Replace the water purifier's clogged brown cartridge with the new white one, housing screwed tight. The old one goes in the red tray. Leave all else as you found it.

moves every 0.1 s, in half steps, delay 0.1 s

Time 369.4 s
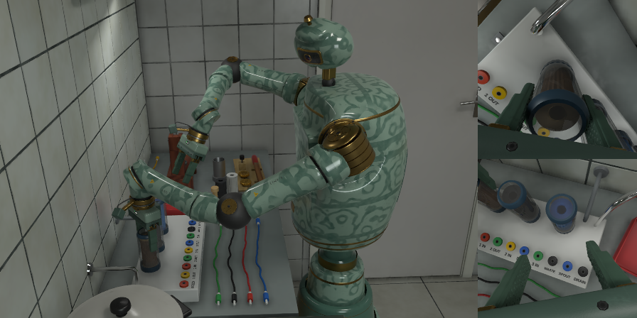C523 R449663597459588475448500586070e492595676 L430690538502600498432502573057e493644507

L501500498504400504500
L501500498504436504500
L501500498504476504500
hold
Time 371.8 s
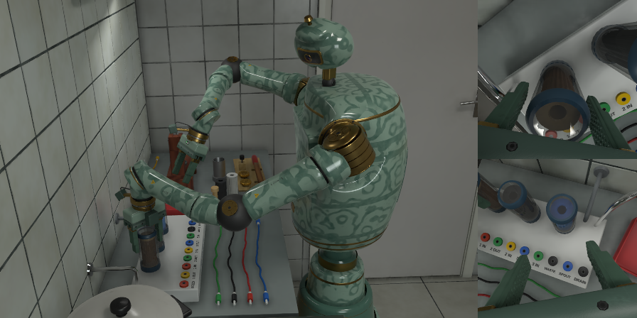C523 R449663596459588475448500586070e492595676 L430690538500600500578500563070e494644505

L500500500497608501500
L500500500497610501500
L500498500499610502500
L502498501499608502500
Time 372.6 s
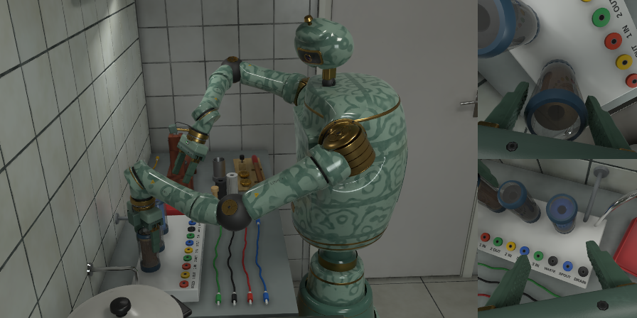C523 R449663596459588475448500586070e492595676 L430690538501600500560500420070e494643505

L500498500499608502500
L500500500499608502500
L502500501499608502500
L502498501499602502500
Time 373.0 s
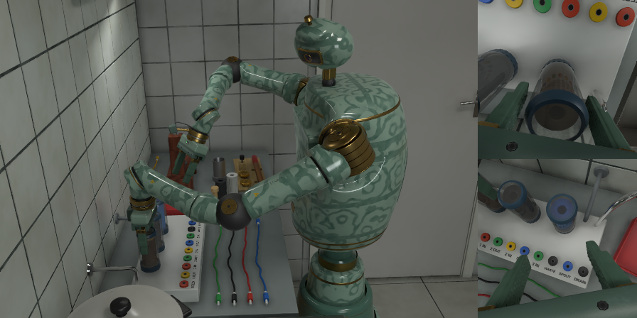C523 R449663596459588475448500586070e492595676 L430690538501600500483500401070e493643505

L500498500499564502500
L500498500499522502500
hold
L503500499500500500460
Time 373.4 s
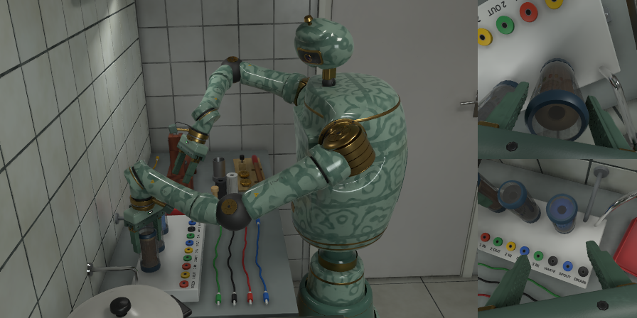C523 R449663596459588475448500586070e492595676 L430690539500600500439500421070e493643505

L503500499500500500460
L500500500500500500460
L500498500500500500490
L500498500500492500490
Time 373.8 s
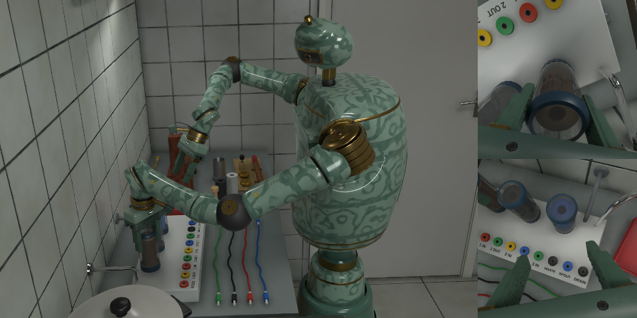C523 R449663596459588475448500586070e492595676 L430690538500600500439500421057e494643505

L500498500501456498490
L500498500503418499500
L500498500503398499500
L500498500504394497500
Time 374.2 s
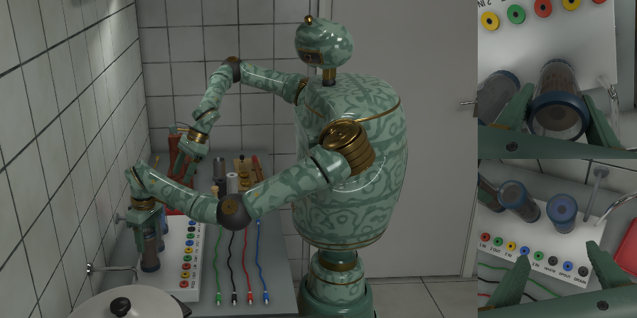C523 R449663596459588475448500586070e492595676 L430690538500600499466499406057e494643505

L500498500505394498500
L500496500505396498500
L500496500507394499500
L500496500507394499500
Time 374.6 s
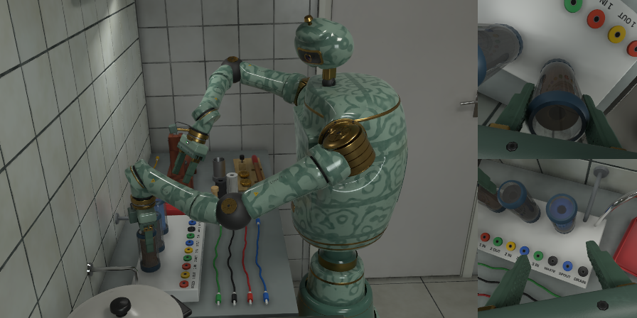C523 R449663597459588475448500586070e492595676 L430690538500600498551498414057e493643505

L500496500506394501500
L500496500508394502500
L500496500508396502500
L500496500507396504500
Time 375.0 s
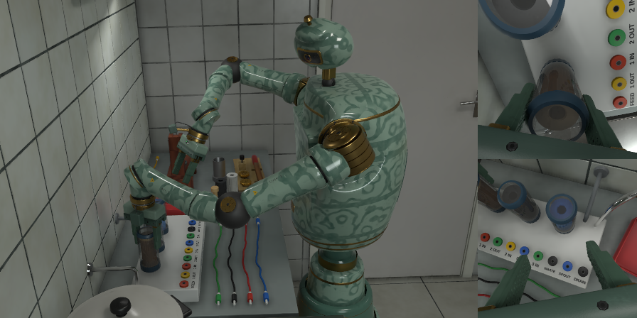C523 R449663597459588475448500586070e492595676 L430690538502600497594498465057e493642506

L500494500507394504500
L500494500507394504500
L500494500504396504500
L501494498504394504500
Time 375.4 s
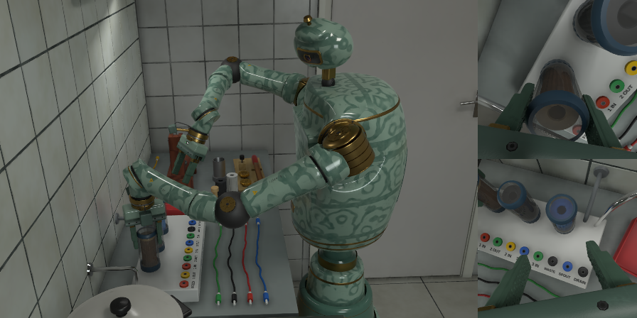C523 R449664596459588475448500586070e491595676 L430690539502600499591499541057e493642506

L501494498504394504500
L501494498503394504500
L501494498503396504500
L501492498503394504500e505506498
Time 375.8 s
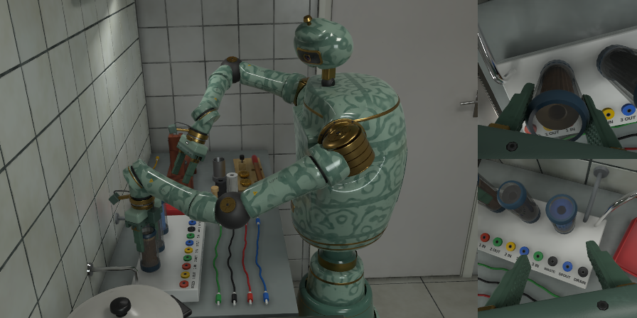C523 R449664596459588475448500586070e492595676 L430690539502600499536500593057e493642505

L503492499504396502500
L502492501504394502500
L502492501504396502500
L502492501504404502500
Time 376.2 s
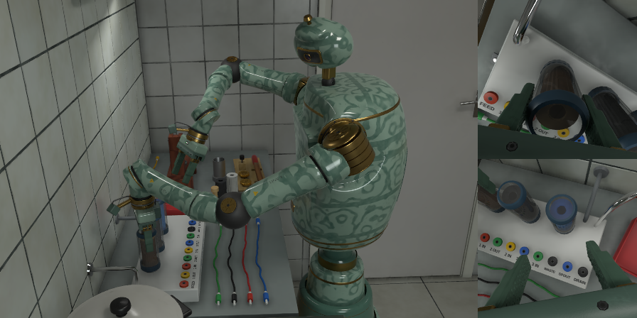C523 R449664596459588475448500586070e492595676 L430690538502600499459502591057e493643506

L503494499504438502500
hold
L500500500500496500500
hold
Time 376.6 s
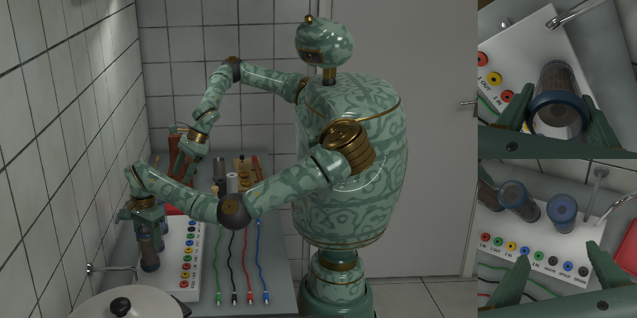C523 R449663596459588475448500586070e492595676 L430689538500600501422500563057e494643505

hold
hold
hold
L502496501
hold
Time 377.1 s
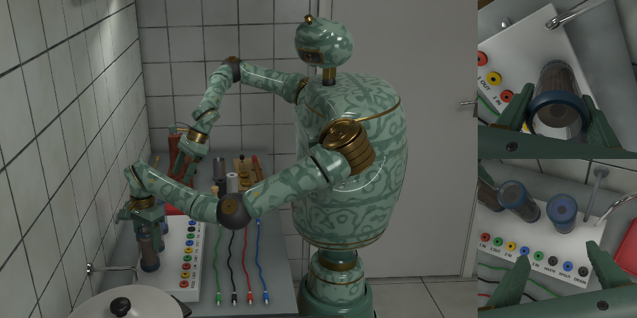C523 R449663596459588475448500586070e492595676 L430689538501600500422500563057e494643505

hold
hold
L502486501
L502472501
L500454500
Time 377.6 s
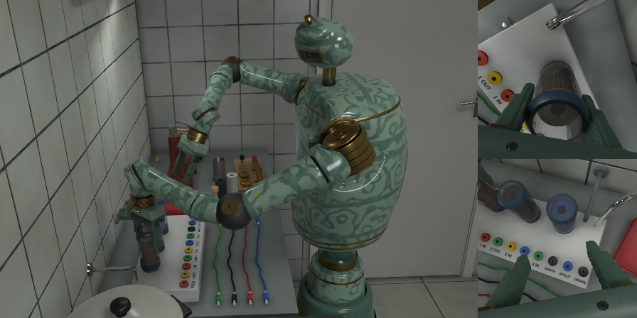C523 R449663596459588475448500586070e492595676 L430688539501600500422500563057e493643505

L500438500
L503428499
R501500498 L503426499
R500500487 L503428499
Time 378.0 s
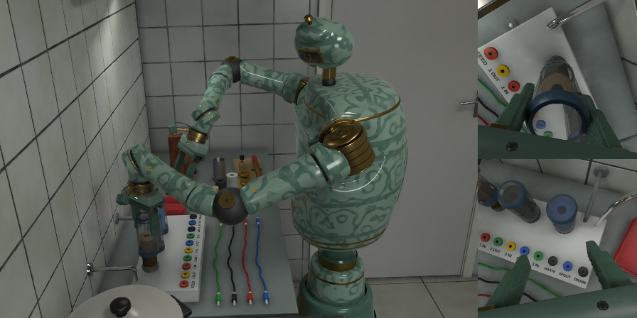C523 R449663596459588475448500586070e492595676 L430676539500600500422500563057e491637503

R495502470 L503428499498502499500e484444483
R488504445 L512432490498504499500e488436465
R484508420 L524440479500508500500e500440442
R480508401 L547464454501516498500e514462418
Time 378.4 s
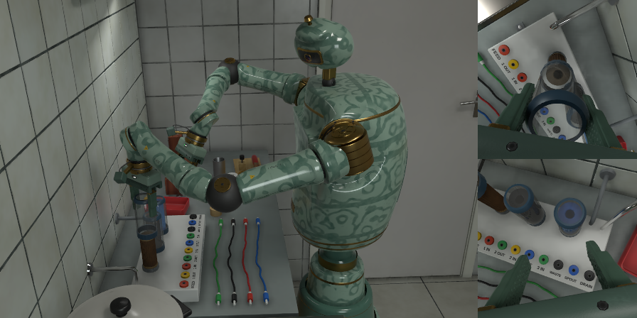C523 R447664590460588475448500586070e488595670 L431661538500600499423500564057e488626499

R480510392 L566488435501524498500e531482397
R479510391 L577500427501528498500e545492393
R479510391 L580500426499530497500
R477510390 L580500426499530497500
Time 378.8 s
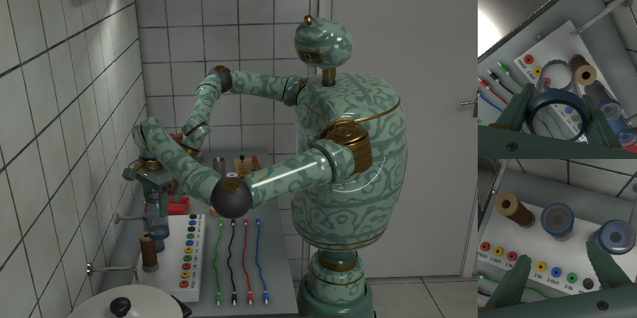C523 R442667566460588476448500586070e480599643 L445656524499600500436499577057e497621474

R477512394 L576502429499528497500
R474524409 L570502432499526497500
R473538428 L561500441500524500500
R477538457 L543498459500516500500e542508461
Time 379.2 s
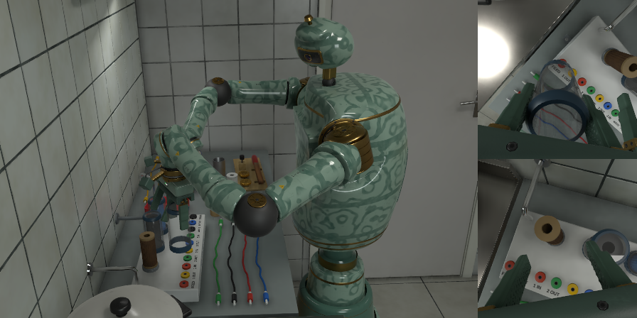C523 R438671546460588476448500586070e480603626 L459656511500600500450500587057e507621461

R482528482 L528500476499510497500
R490514497 L512500490
R497506501499500502500 L505498498500502500500
R500500500
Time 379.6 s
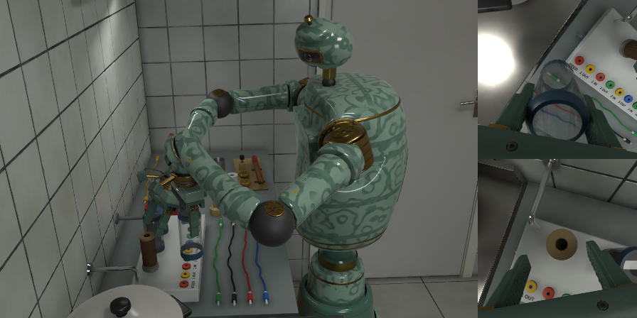C523 R434677540460588475448500586070e481609618 L465656505501600500458500591057e513622456

hold
L500500500
R496506503
R491514500
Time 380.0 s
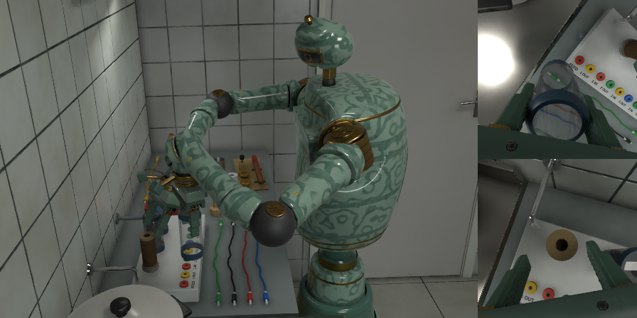C523 R434677540459588475448500586070e481609618 L465656505500600500458500591057e514622456

R484528496
R478538496
R477542493
R479540492
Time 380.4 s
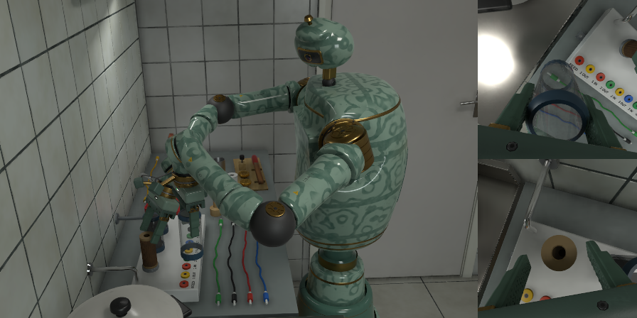C523 R429684540459588475448500586070e482616614 L465656505500600500458500591057e514622456

R487530491499500502500
R492520494
R496510498
R500502500
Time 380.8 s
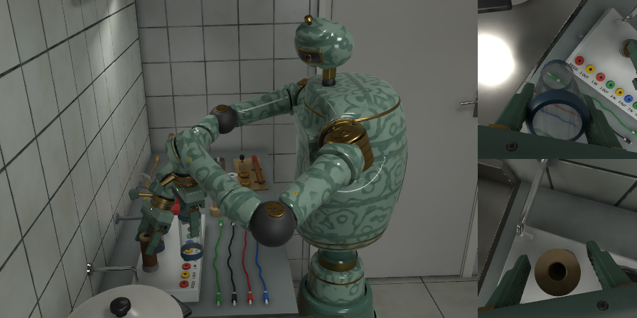C523 R426690538459588475448500586070e484620611 L465656505500600500458500591057e514622456

hold
R500498500500500500460
R500498500500500500460
R502498501500500500460
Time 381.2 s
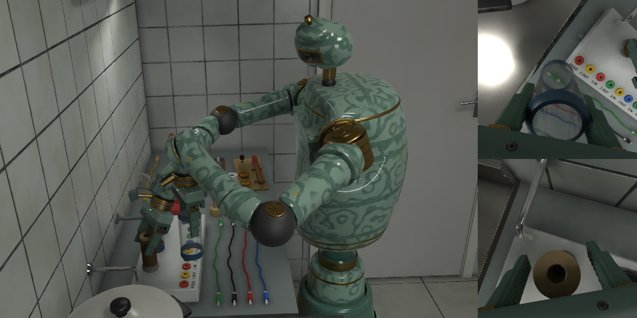C523 R426690538459588475448500586058e484620610 L465656505500600500458500591057e514622456

R502498501500500500490
R502498501500500500490
R502498501500500500490
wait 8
R504486502
R504474502
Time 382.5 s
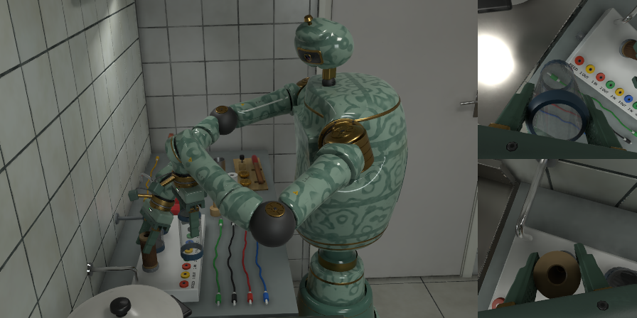C523 R426690538459588475448500586042e484620611 L465656505500600500458500591057e514622456

R502458501
R503450499
R504450502
R504444502
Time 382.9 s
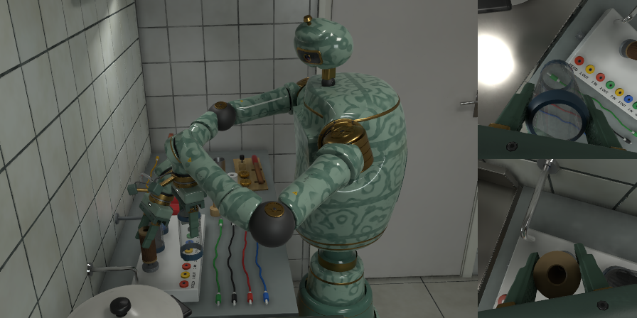C523 R426684538459588475448500586042e483615612 L465656505500600500458500591057e514622456

R504450502
R506468501
R502486501
hold
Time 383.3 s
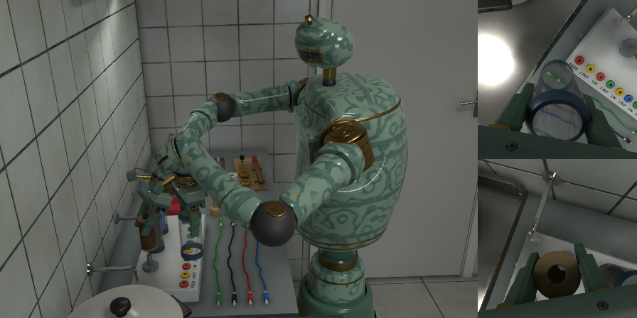C523 R427675538459588475448500585042e482610613 L465656505500600500458500591057e514622456

hold
hold
R513500504
R529500510500502500500e493502523
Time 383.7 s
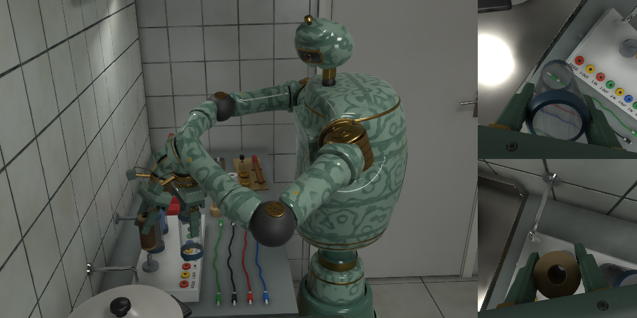C523 R427675538459588475448500586042e482610614 L465656505500600500458500591057e514622456

R552498522500504500500e489492539
R572498531500504500500e489476548
R580500551500506500500
R578504568500508500500 L502498501
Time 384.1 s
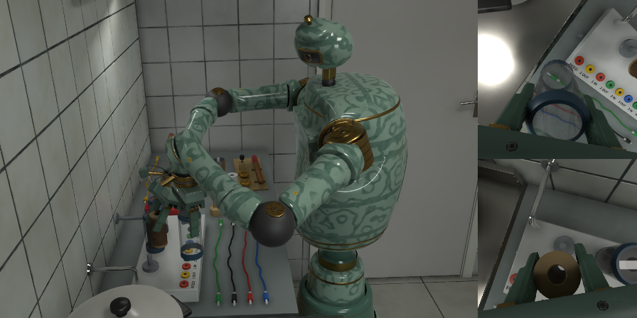C523 R437675542458587476450500587042e480607622 L465656505500600500458500591057e514622456

R554506588501508498500
R531506603501508498500
R512508609501508498500
R503508614501508498500
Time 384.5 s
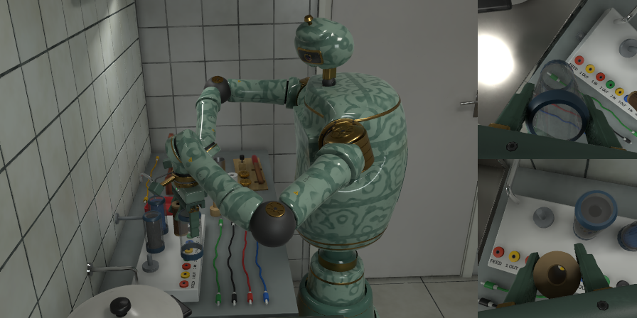C523 R449676563456587478456500590042e480602644 L465656505500600500458500591057e514622456

R499508614501508498500
R497508613503508499500
R499508614502510501500
R499508614500510500500
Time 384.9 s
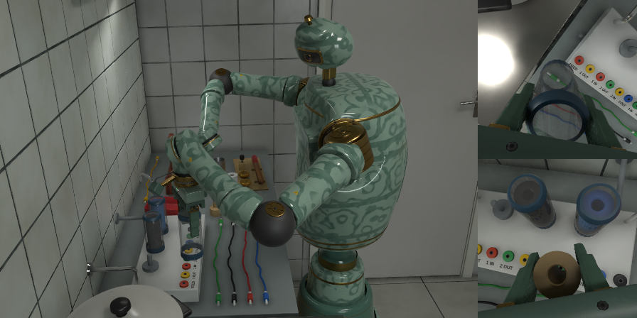C523 R449677584456588481460500592042e483601659 L465656505500600500458500591057e514622456

R499506614500508500500
R497506613503508499500
R490510609503508499500
R478512607500508500500
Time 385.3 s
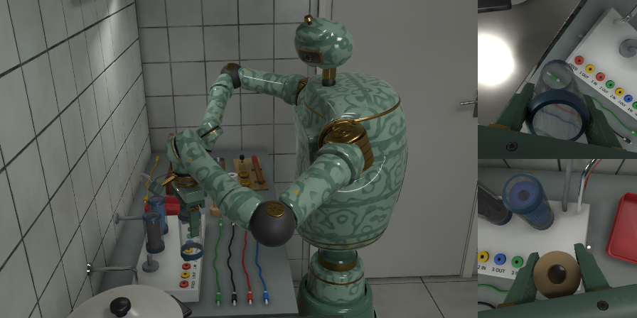C523 R448679608455588484466500594042e493601679 L465656505500600500458500591057e514622456

R462516602500510500500
R446518594500508500500
R430522581502508501500
R425526570502508501500
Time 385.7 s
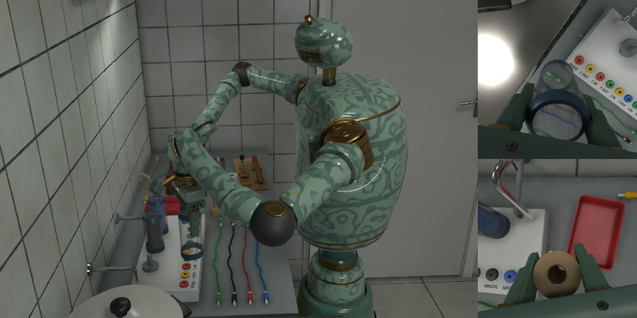C523 R440683629454588486472501596042e502603690 L465656505500600500458500591057e514622456

R432540555
R445556542500504500500
R470562523
R490558506
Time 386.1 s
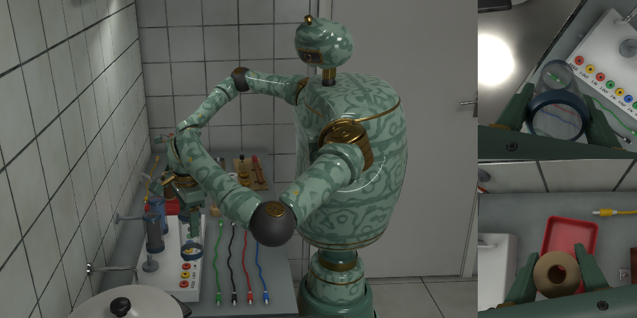C523 R425692642454588488476500597042e499608688 L465656505500600500458500591057e514622456

R501546498
R502532496
R501520498
R501514498
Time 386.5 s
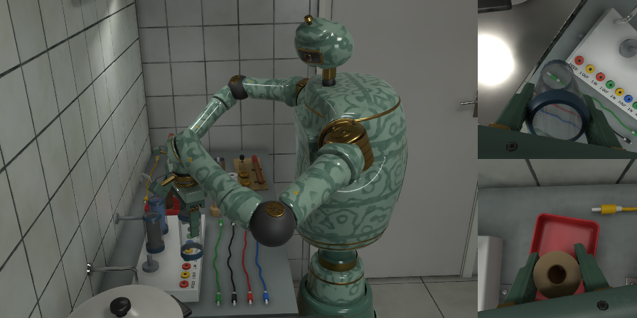C523 R424702643453588489477500597042e497614685 L465656505500600500458500591057e514622456

hold
R503504499
hold
hold
R501512498500500500528
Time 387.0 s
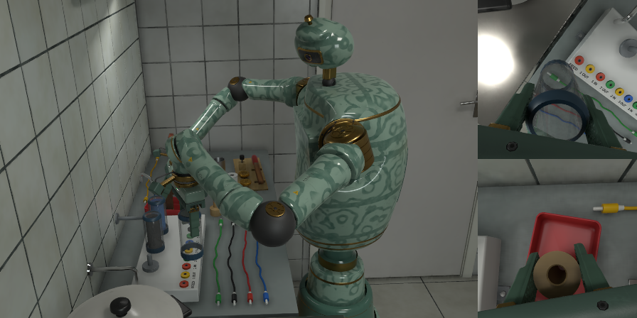C523 R424703643453588488477500597042e497615685 L465656505500600500458500591057e514622456

hold
hold
R500498500
R504490500
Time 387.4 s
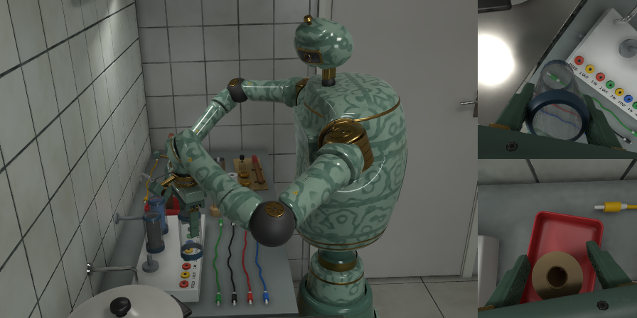C523 R424705643453588488477500597070e497616685 L465656505500600500458500591057e514622456

R506480501
R510460503
R515434505
R530418511
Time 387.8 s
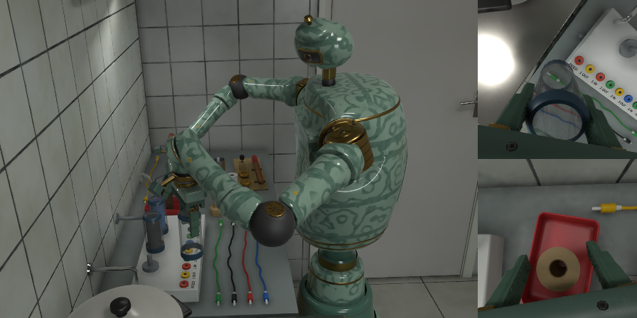C523 R425699643453588488477500597070e498614686 L465656505500600500458500591057e514622456

R550418516500498500500
R570438526501494498500
R588470535501492498500
R601492539501492498500
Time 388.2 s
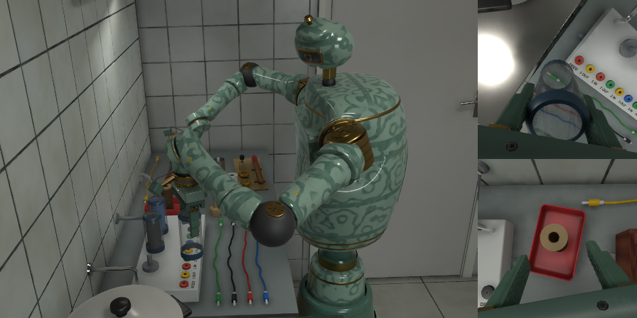C523 R437684647453588487474500596070e508605696 L465656505500600500458500591057e514622456

R605502541501490498500
R603502540498490499500
R605502541498492499500
R605502541501492498500
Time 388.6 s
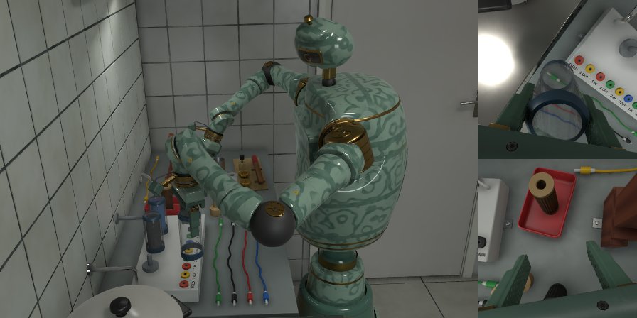C523 R461683657454587483467500594070e536609711 L465656505500600500458500591057e514622456

R605504539501490498500
R596502537501490498500e623516510 Le500500500
R575502529e590498503
R562502524499496497500e566474497 Le500500500
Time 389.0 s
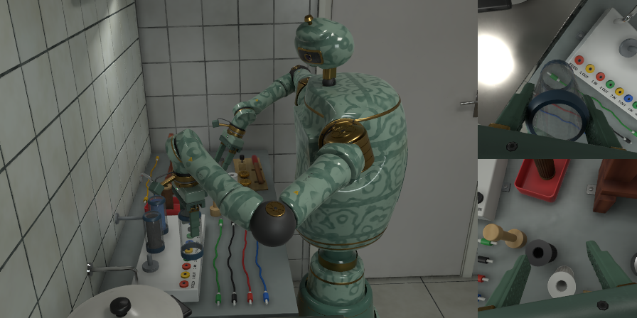C523 R479683664455587481461500592070e556613714 L465656505500600500458500591057e514622456

R555502521498494499500e549454496 Le500500500
R553518520500494500500e533448496
R549538518500494500500e513464496
R530544511e494484499
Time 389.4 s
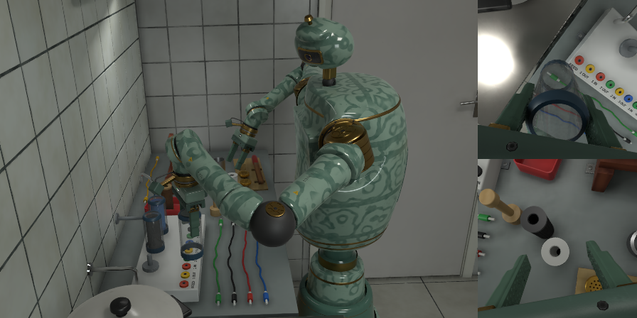C523 R490686668456587480458500591070e568605713 L465656505500600500458500591057e514622456

R506536501501498498500e474500503
R496520496
hold
hold
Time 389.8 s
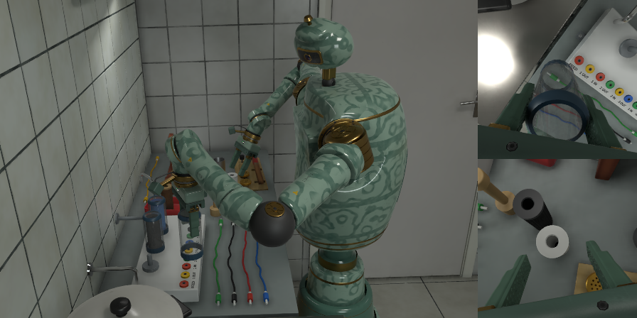C523 R492692669457588479457500590070e565603713 L465656505500600500458500591057e514623456

R494508495
R482518487
R475534483
R473544482
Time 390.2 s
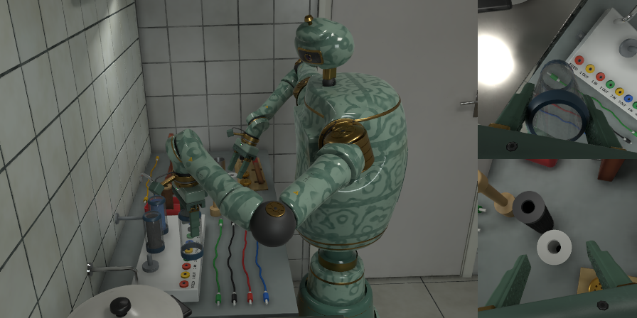C523 R489696666457588479457500590070e559607714 L465656505500600500458500591057e514622456

R479542485
R485530490
R494516495
hold
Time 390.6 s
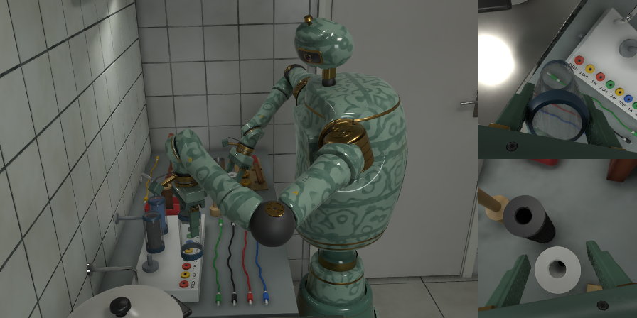C523 R485703664457588479457500590070e551612714 L465656505500600500458500591057e514622456

hold
R502498501500500500460
R500498500500500500460
R500498500500500500460
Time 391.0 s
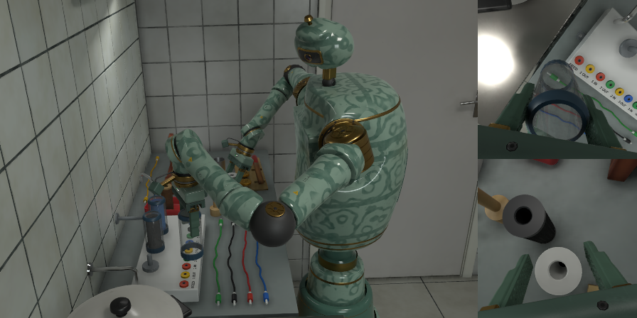C523 R485703664457588479457500590049e552612714 L465656505500600500458500591057e514622456

R500500500500498500460
R500500500500500500490
R502500501500500500490
R502500501500500500490
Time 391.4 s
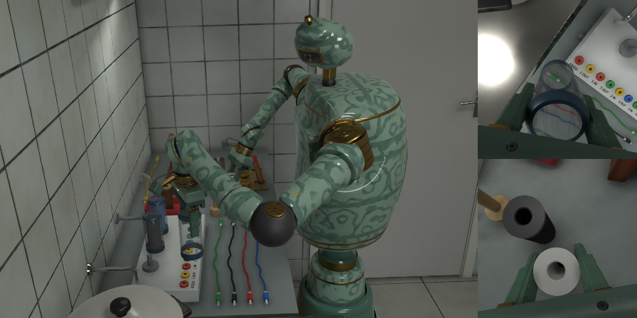C523 R485703664457588479457500590042e551612714 L465656505500600500458500591057e514622456

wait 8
R500502500
hold
hold
R500488500
R500470500
R500442500
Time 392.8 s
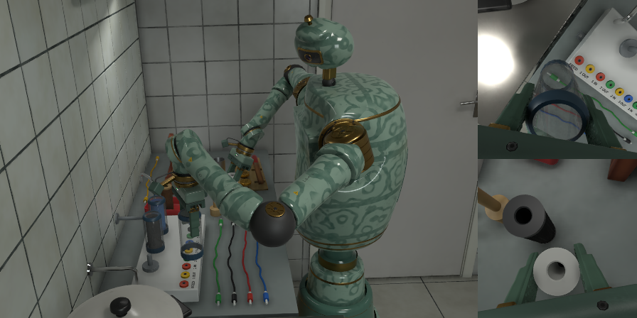C523 R485702664457588479456500590042e553611714 L465656505500600500458500591057e514623456

R500416500
R497398501499500502500
R496394496
R480404477
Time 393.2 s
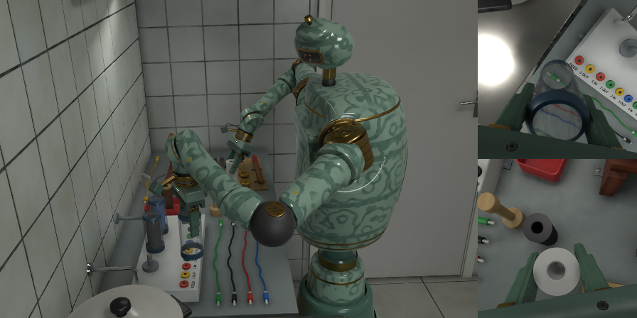C523 R485686664457588479456500590042e560605714 L465656505500600500458500591057e514622456

R461422453
R442454433
R429480418500498500500
R429494410
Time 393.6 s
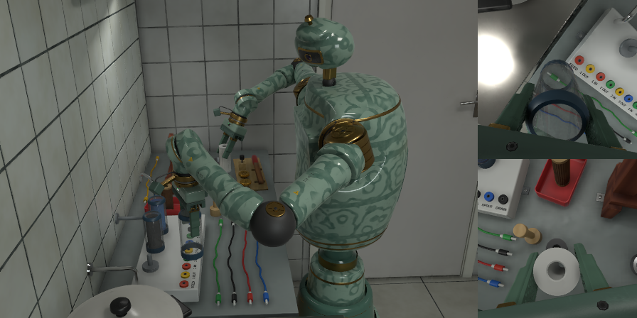C523 R478670656457588479456500590042e554607714 L465656505500600500458500591057e514622456

R433494406499498502500
R445494401499498502500
R454494396499498502500
R466496394499498502500
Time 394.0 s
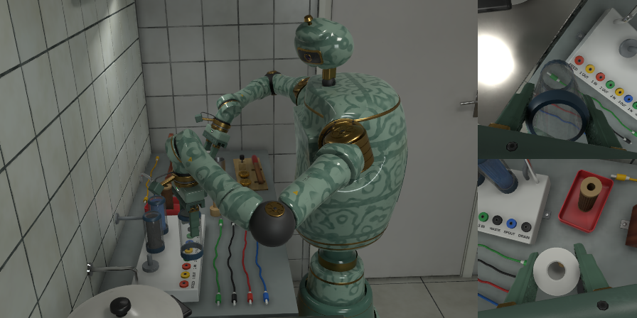C523 R464669636458588478455500589042e527618707 L465656505500600500458500591057e514622456

R477498390
R485498387500498500500e403504425
R488496386500496500500e408480420
R488496386e414472412
